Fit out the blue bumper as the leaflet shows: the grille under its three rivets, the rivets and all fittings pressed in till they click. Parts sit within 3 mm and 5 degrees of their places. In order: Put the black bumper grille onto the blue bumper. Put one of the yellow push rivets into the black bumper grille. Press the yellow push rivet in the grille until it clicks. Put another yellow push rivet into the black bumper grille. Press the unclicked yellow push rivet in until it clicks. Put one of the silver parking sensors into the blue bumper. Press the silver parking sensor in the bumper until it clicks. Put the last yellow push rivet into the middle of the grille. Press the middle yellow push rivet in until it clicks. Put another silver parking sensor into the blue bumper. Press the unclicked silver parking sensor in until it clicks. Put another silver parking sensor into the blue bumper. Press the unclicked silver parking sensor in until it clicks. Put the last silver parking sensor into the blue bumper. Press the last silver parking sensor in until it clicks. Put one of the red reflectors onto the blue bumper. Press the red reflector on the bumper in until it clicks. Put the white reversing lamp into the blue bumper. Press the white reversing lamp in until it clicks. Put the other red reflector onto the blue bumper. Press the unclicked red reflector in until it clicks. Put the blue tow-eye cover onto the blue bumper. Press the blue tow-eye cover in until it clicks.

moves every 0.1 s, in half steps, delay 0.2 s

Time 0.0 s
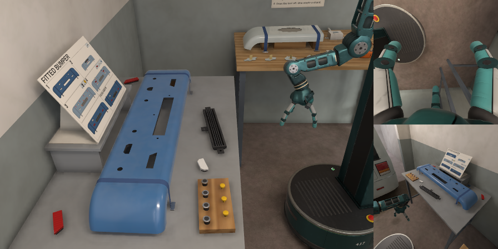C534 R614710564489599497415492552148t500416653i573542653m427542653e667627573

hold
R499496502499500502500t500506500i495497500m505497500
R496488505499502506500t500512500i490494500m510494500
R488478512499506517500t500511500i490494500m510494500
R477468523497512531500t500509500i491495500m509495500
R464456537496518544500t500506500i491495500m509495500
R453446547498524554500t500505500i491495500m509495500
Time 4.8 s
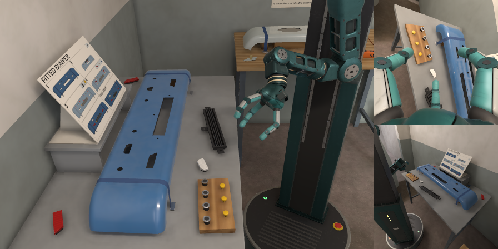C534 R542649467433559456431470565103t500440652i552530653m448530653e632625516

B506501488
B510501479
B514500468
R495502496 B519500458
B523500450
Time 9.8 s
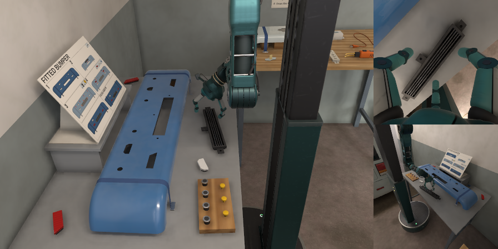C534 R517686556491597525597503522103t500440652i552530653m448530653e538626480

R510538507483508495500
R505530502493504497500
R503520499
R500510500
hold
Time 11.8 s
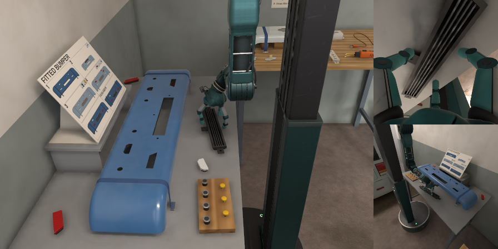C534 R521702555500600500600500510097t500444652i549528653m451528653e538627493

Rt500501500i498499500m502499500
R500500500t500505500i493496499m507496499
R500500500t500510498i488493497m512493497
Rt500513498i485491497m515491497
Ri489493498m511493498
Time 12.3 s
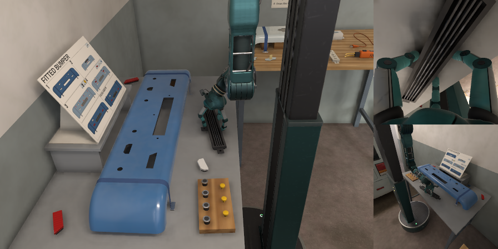C534 R522705555500600500599500510075t500453652i539523652m461523652e538627494

Rt500516497i490493498m510493498
Ri492494498m508494498
Ri492493498m507494498
R500498500i493493498m506494498
R500488500i493493498m505493498
R498474499502500501500i494492498m505493499
R491452496511504505500i494492498m505492499
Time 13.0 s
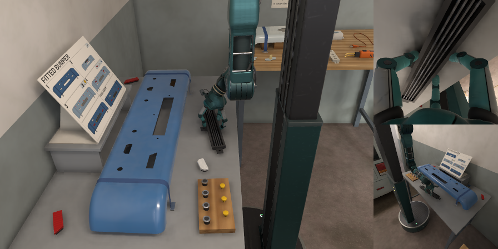C534 R522704556500600500600500510067t500452652i534519651m467519651e538627494

R479434493521508507500i495491498m505492498
R458416486529508513500i495490498m505491498
R437402479531504518500i495490498m504490498
R425396476520496515500i496490498m504490498
R418400477506490511500i496490498m503490498
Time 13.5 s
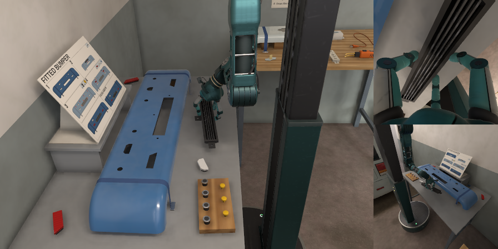C534 R514687554493598518600507506067t500452652i534519651m467519652e538626481

R417416481495492507500i496489498m503490498
R417434486488496503500i497489498m503490498
R422458490481504498500t500517497i497489499m502490499
R425478491479510493500i497489499m502490499
R429494493481514489500i497489499m502490499
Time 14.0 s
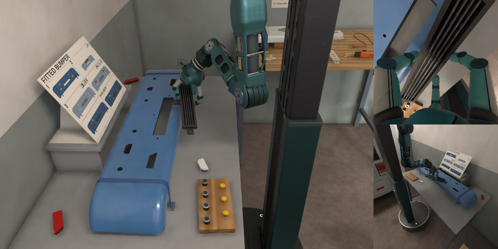C534 R493664548486598517599513510067t500452652i534520651m466519652e545625479

R437506494483518488500i497489498m502490498
R450522495485516489500i497489498m502489498
R464532497487512490500i497489498m502490498
R482530501i497489498m502490499
R496522500498502499500i497489498m502490499
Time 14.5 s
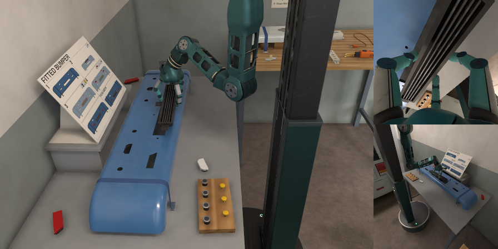C534 R476666545499600502600501495067t500452653i534520652m466519651e539627496

R501512498i497489498m502490499
Ri497489498m502490498
Ri497489498m502490498
Ri497489498m502490498
Ri497489499m502490499
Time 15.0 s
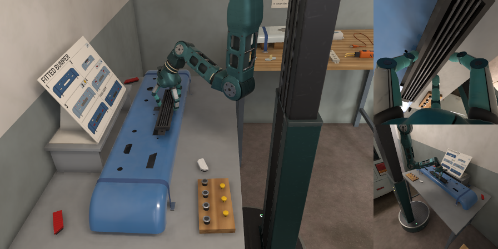C534 R475670545500600500600500493067t500452653i534520652m466519651e537627497

Ri497489499m502490499
Ri497489499m502490499
Ri497489498m502490499
Ri497489498m502490499
Ri497489498m502490499
R499500502i497489498m502490498
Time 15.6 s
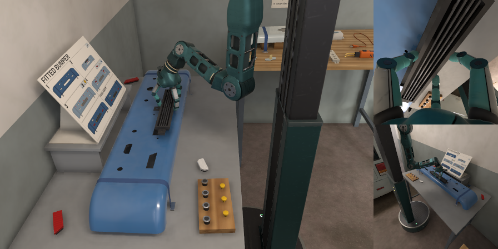C534 R475670545500600500600500493067t500452653i534520652m466519652e537627497

R490504502499502502500i497489498m502490498
R482508501i497489498m502490498
R482512501499502502500i497489499m502490499
R484514502i497489498m502490499
R491514500i497489498m502490499
R498512499i497489498m502490499
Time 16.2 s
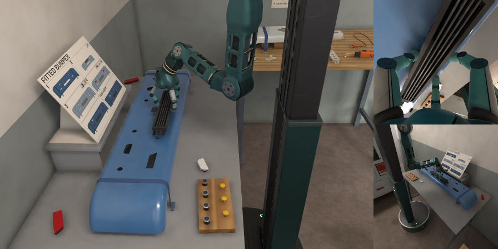C534 R472672546499600500600501491067t500452653i534520652m466519651e536627498

R501510498i497489499m502490499
R501506498i497489499m502490499
R500506500i497489498m502490498
R500508500i497489498m502490498
R500508500i497489498m502490498
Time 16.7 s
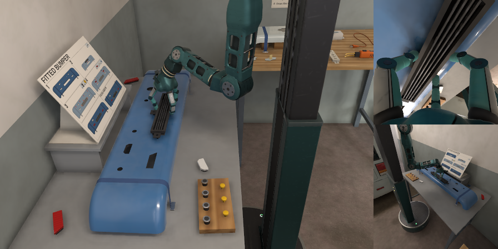C534 R471675545499600500600501491067t500452653i534520652m466519652e536627498

R500508500i497489498m502490499
Ri497489498m502490499
Ri497489499m502490499
Ri497489499m502490499
Ri497489499m502490499
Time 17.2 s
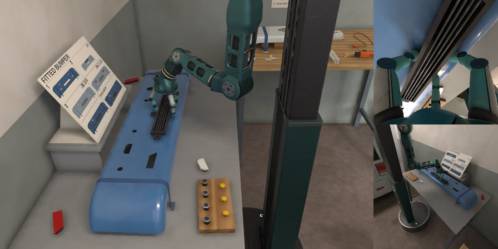C534 R471677546499600500600501491067t500452653i534520651m466519651e536627498

R500502500t500513497i497494499m503495499
Rt500504500i499497500m501497500
R500502500500500500500t500499500i501500500m499500500
Rt500499500i501501500m499501500
Rt500499500i502501500m498501500
Rt500499500i503502500m497502500
Rt500495500i508505501m492505501
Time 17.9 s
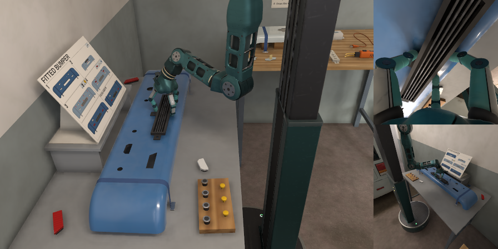C534 R471677546499600500600501491070t500449653i534520651m466520651e536627498

Rt500489500i517510501m483510501
Ri520512500m479512500
Rt500495499i519511499m481511499
Rt500501500i513508499m487508499
Rt500502500
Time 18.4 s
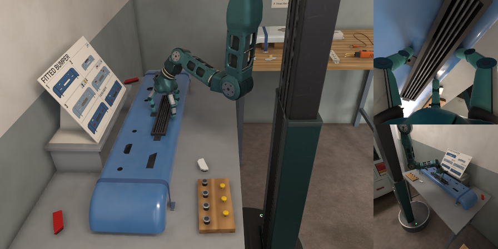C534 R471677546499600500600501491103t500439653i551530652m449530652e536627498

Ri502501500m502499500
R500498500i499499501m507496501
Ri497498501m509495501
Ri493496501
Ri493496501
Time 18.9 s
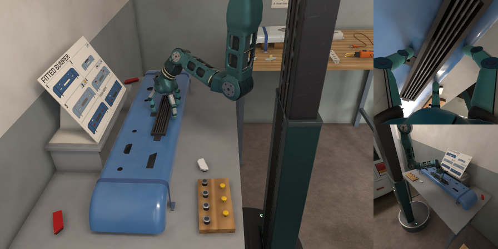C534 R471677545499600500600501491112t500441652i560534652m444532652e536627498

Ri493496500m503498500
R500500500i495497500
R500498500t500499500i497498500m503498500
R500488500t500504500i495497500m507496500
R500476496500498500500t500510500i491495500m511494500
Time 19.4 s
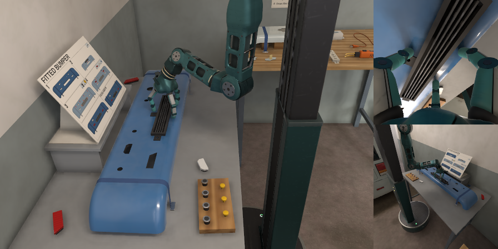C534 R471677546499600500600501491101t500441653i551530652m450529652e536627498

R496464474500486500500t500511500i489494500m511494500
R494460445500472500500t500508500i489494500m511494500
R494468414501456498500t500509500i490494500m510494500
R494478393501444498500t500511500i490494500m510494500
R499486382498440499500t500512500i490494500m510494500
